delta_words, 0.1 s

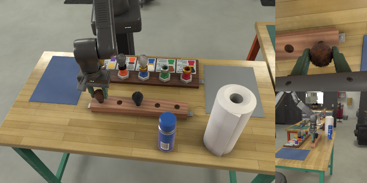R -194 711 579, 0 100 0, -99 0 16, 41. Camera 1566, -5 77 64, 100 6 0

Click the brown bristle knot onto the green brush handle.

R right 1 up 5 tipaway 0 close 9
